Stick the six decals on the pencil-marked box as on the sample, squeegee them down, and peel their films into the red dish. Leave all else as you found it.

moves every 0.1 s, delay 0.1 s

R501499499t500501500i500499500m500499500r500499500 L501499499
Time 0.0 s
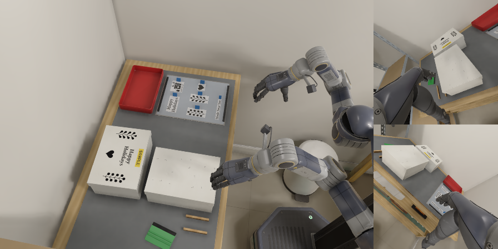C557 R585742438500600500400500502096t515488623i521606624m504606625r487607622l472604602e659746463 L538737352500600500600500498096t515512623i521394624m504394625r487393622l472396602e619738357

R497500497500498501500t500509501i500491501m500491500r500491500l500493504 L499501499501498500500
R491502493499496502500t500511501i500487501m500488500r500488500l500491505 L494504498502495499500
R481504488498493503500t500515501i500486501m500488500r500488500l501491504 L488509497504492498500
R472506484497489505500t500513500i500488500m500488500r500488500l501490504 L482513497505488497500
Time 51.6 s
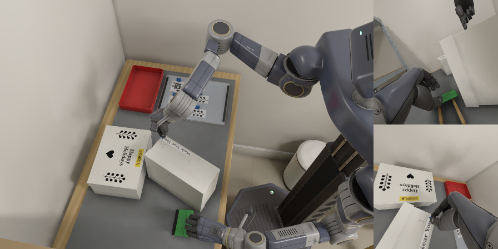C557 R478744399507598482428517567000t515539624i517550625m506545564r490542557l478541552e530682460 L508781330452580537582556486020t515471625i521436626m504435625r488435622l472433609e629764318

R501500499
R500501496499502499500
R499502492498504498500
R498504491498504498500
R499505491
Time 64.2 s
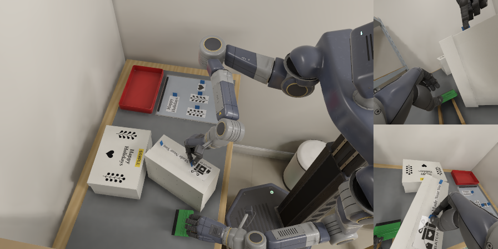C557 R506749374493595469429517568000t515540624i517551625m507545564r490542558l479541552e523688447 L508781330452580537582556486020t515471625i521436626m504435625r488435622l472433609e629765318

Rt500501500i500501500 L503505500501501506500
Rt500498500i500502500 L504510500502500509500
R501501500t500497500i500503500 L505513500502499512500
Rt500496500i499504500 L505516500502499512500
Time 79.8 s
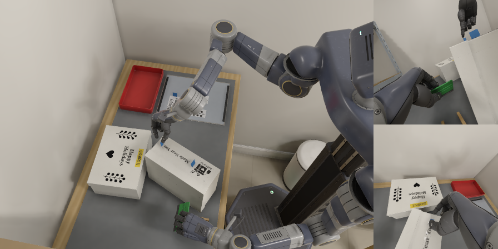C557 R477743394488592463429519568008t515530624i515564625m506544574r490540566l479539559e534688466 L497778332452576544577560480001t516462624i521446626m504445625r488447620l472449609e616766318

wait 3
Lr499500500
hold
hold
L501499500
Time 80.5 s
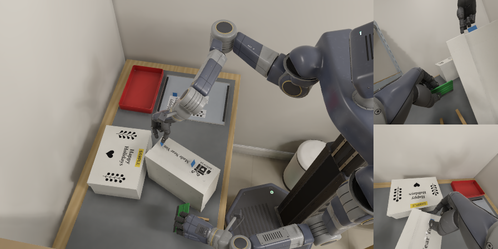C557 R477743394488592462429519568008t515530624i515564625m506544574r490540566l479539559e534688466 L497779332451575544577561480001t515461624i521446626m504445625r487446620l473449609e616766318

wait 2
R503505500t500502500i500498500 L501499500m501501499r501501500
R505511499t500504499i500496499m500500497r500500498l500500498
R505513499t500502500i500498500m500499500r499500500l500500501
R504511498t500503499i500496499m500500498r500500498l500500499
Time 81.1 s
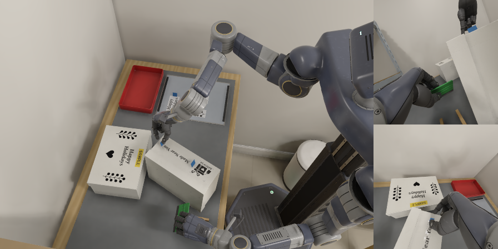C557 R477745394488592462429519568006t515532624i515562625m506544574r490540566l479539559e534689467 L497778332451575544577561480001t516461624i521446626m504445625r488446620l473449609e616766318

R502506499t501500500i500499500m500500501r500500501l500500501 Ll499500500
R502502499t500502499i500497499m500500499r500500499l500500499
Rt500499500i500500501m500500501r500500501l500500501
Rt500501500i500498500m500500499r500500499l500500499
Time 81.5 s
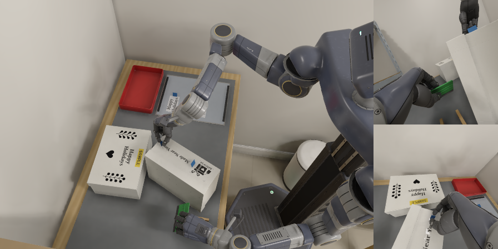C557 R478748394488592462429519568002t515534623i516559625m506543573r490540565l479539559e534691466 L497778332451575544577561480001t515461624i521446626m505445625r488446621l472448609e616766318

Rt500501501i500498501m500500502r500500501l500500501
Ri501496500m500500501
Rt500502501i501496500
Rt500504500i501495500
Rt500504500i500496500
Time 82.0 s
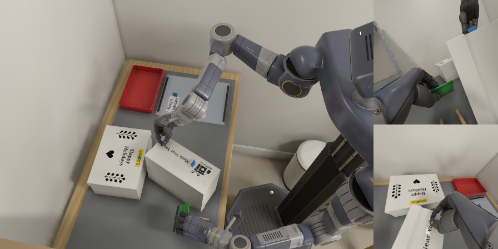C557 R478748394489592462429519568000t515535624i516556625m506543574r490540566l478539559e534691466 L497778332451575544577561480001t515461624i521446626m505445625r488446621l472448609e616766318

Rt500505500i500496500 Ll501501500
Rt500504500i500498500
Rt500504500i500499500
Rt500503499i501495498l501500499
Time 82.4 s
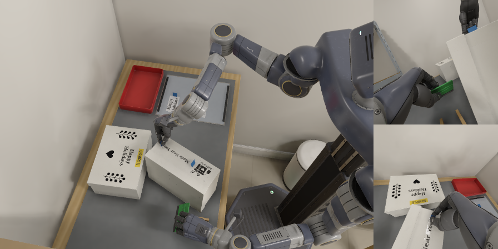C557 R478748394488592462429519568000t515539625i516553626m506543574r490540566l478539560e534691466 L497778332451575544577561480001t516461624i521446626m505445625r488446621l472449609e616766318

Ri501494498m500500497r500500498l501500498
R501499500501500501500t500505498i501492497r500500497l501500497
R501497500i501493498m500500497
R502494499501500502500m500500497r500500497l500500498
R502492499502500503500r500501498l500501498
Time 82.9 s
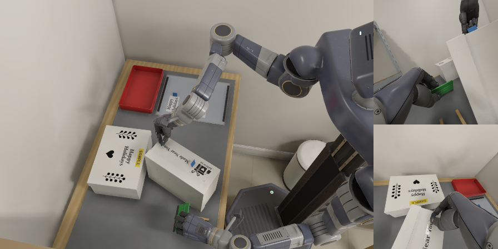C557 R478748394487592463429517568000t515540624i517552626m506543571r490540563l479539557e534691466 L497778332451575544577561480001t516461624i521446626m505445625r488446621l472449609e616766318

R503490499e499491499
R503488499501500502500
R502487499501500502500
R502488499501500502500
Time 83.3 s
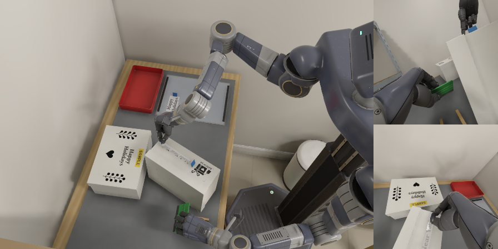C557 R478744394485592465428514568000t515539625i517551625m506544569r490541561l479540555e533688466 L497778332451575544577561480001t516461624i521446626m505445625r488446621l472449609e616766318

R501492500501500501500
R501497500
hold
hold
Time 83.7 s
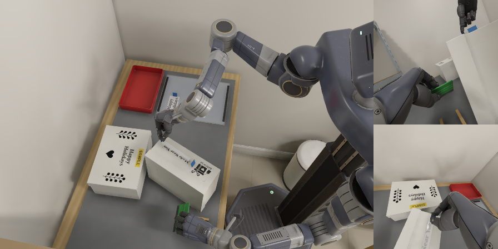C557 R478741394483593466428512568000t515539625i517551625m506544569r490541561l479540555e533686466 L497778332451575544577561480001t516461624i521446626m505445625r488446621l472449609e616766318

R500499508500502500500
R498499519500506500500
R496499531500509500500e511499513
R494499541500512499500e515497517
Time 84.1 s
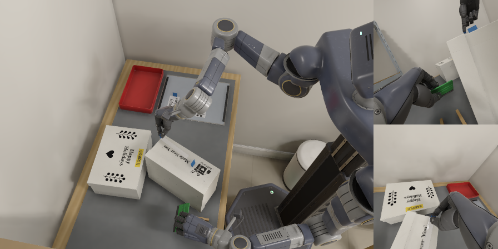C557 R477741402481593468434512574000t515539625i517551625m506544569r490541561l479540555e536686469 L497778332451575544577561480001t516461624i521446626m505445625r488446621l472449609e616766318

R493499548500514499500e518497519
R493500549500515499500e517500517
R492501549500515499500e516501515
R492503549500514500500e516502514
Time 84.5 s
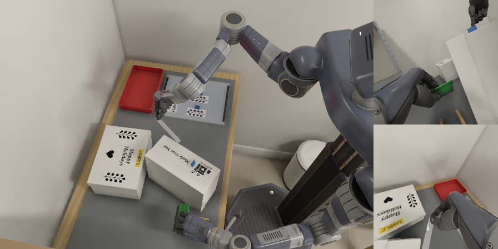C557 R473741423476593472452513587000t515539625i517551625m506544569r490541561l479540555e544686477 L497778332451575544577561480001t516461624i521446626m505445625r488446621l472449609e616766318

R493506549500514500500t502506498i501496498m500500499r500501499e515503512
R493508548500515500500e513504510
R492511547500515499500e510507508 Le498498500
R492514547500514499500e507510506
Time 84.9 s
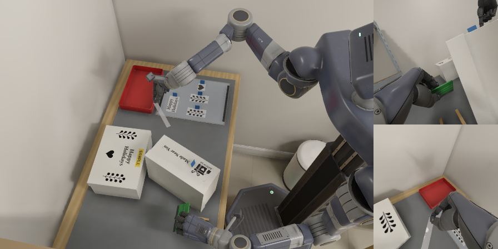C557 R469745445471593477472514595000t516540624i517552625m506544568r490542561l479540555e551688482 L497778332451575544577561480001t516461624i521446626m505445625r488446621l472449609e616766318

R493518545500513500500e506509504
R494521544500513500500e505511503
R494523542500513500500e502514501
R494525541500513500500e501515500
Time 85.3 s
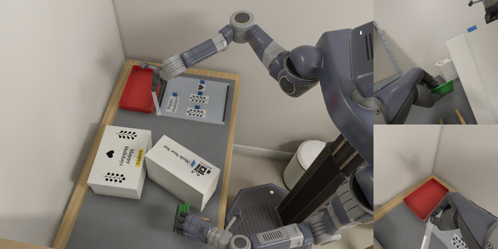C557 R466753463468593482489515598000t516540624i517552625m506544568r490542561l479540555e553691484 L497778333451575544577561480001t516461624i521446626m505445625r488446621l472449609e616766318

R494527541500512500500e496514497
R493527540500512500500
R494528539500512500500 L501499499
R494529539500512500500
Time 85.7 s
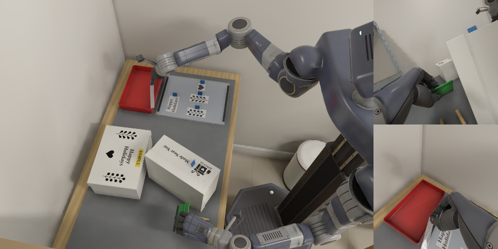C557 R462767484466593488510516598000t516540624i517552625m506544568r490542561l479540555e552700482 L497778332451575544577561480001t516461624i521446626m505445625r488446621l472449609e616766318

R494530538500512500500
R495531534500511500500e484517485
R497534524500508500500e486516484
R498534513500504500500e488518484
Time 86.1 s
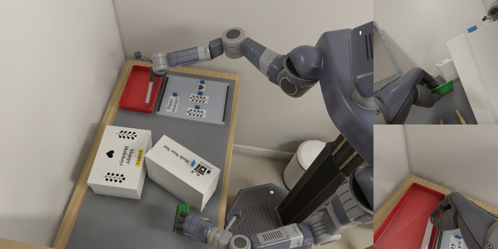C557 R460782499465593493525516595000t516540624i517552625m506544568r490542561l479540555e547708477 L497778332451575544577561480001t516461624i521446626m505445625r488446621l472449609e616766318

R500528504e491516487
R501520500t500504499i500496499
R501512499t500501500i500498500
R501506499t500499500i500501500
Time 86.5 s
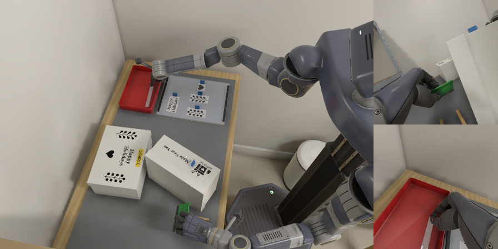C557 R459792501465593493526516595000t515540624i516553626m506544568r490542561l479540555e544713473 L497778332451575544577561480001t516461624i521446626m505445625r488446621l472449609e616766318

Rt500498500i500502500
Rt501497500i500504500
Rt501496500i499510501
Rt500494499i499512499m500500503r500500502l500500502
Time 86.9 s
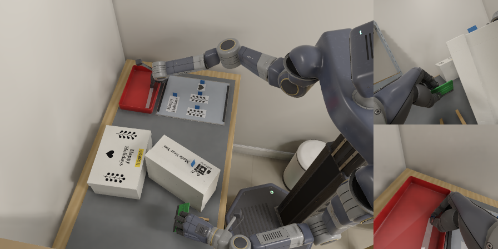C557 R459793501465593494526516595000t516536625i517553626m506544568r490542561l479540555e544714473 L497778332451575544577561480001t516461624i521446626m505445625r488446621l472449609e616766318

Rt499496500i498510500m500500504
Ri499504498m500500505
Rm500500502r499500502l500500502
Rm500500502
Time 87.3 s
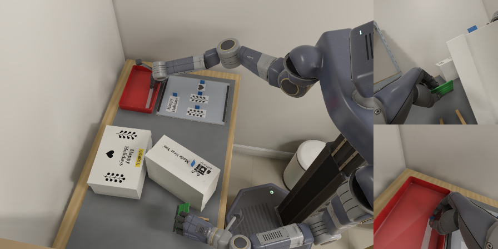C557 R459793501465593494526516595005t515532624i515561625m506543573r490542563l479540557e544714473 L497778332451575544577561480001t516461624i521446626m505445625r488446621l472449609e616766318

Rr500500502
Rl500499501
Rr500499501
Rr500499501
R502493499l501500501
R504484499r500499501
R507476492500499501500t500498500i500502500
